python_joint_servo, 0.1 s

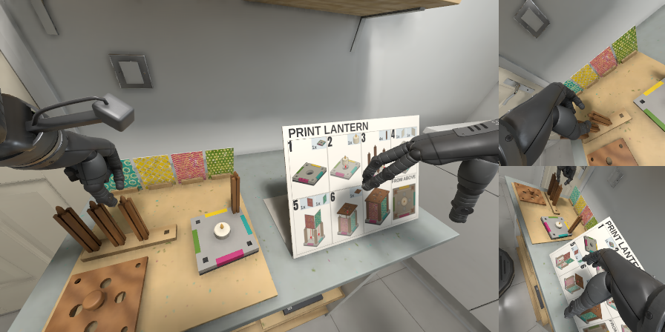R joints 134 85 -71 118 121 -93 0, 356 -318 207, 0 0 -100, 71 71 0, 96, tips 15 -12 123, 21 106 124, 4 106 125, -13 107 122, -28 104 102. L joints 151 48 -105 121 90 -84 77, 474 177 169, 0 0 -100, -99 -12 0, 15, tips 15 -26 124, 15 -68 125, 7 -44 74, -10 -40 66, -21 -39 59. Torso joints 130. Base. Head -10 21. Camera 214 -17 396, 80 -17 -58, -18 -98 4
right.servo_j([2.337, 1.485, -1.234, 2.058, 2.105, -1.623, -0.005])
right.gripper.move(0.096)
right.move_thumb(0.015, -0.012, 0.123)
right.move_index(0.021, 0.106, 0.124)
right.move_middle(0.004, 0.106, 0.125)
right.move_ring(-0.013, 0.107, 0.122)
right.move_little(-0.028, 0.104, 0.102)
left.servo_j([2.631, 0.846, -1.824, 2.107, 1.570, -1.474, 1.347])
left.gripper.move(0.015)
left.move_thumb(0.015, -0.026, 0.124)
left.move_index(0.015, -0.068, 0.125)
left.move_middle(0.007, -0.044, 0.074)
left.move_ring(-0.010, -0.040, 0.066)
left.move_little(-0.021, -0.039, 0.059)
torso.move(0.130)
base.move(0.000, 0.000, 0.000)
head.move(-0.182, 0.370)

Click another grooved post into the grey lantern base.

left.servo_j([2.617, 0.853, -1.829, 2.119, 1.560, -1.465, 1.355])
left.move_thumb(0.014, -0.025, 0.124)
left.move_index(0.015, -0.068, 0.126)
left.move_middle(0.006, -0.044, 0.073)
left.move_ring(-0.010, -0.041, 0.066)
left.move_little(-0.022, -0.039, 0.059)
